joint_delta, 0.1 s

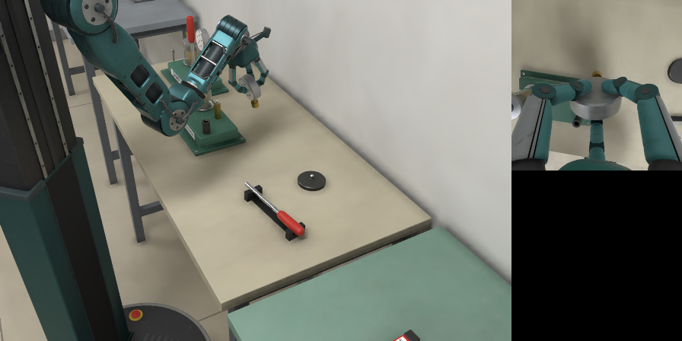R joints -63 22 105 27 -78 134, 274 480 208, 18 29 -94, 35 -91 -22, 25, tips 0 -17 150, 14 8 149, -26 15 153. Torso joints 811. Base. Camera 607 -807 896, -19 77 -60, 97 24 0

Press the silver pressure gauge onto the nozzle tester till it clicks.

R432549463444466632485t500499500i499499499m513493495 B500500500
